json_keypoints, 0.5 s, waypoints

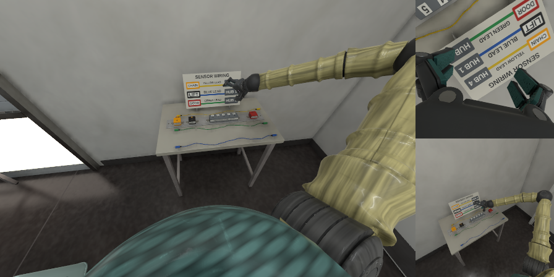R 819 -539 210, 81 0 -58, 49 54 68, 112. Base. Camera 122 -36 669, 61 -29 -74, -43 -90 0
{"arm": {"points": [720.8, -538.5, 279.5, 786.4, -574.6, 164.9, 850.7, -503.0, 255.1]}, "base": [0.0, 0.0, 0.000]}

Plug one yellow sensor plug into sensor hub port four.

{"arm": {"points": [667.8, -623.0, 279.6, 714.6, -646.3, 153.0, 800.4, -644.9, 253.3]}}
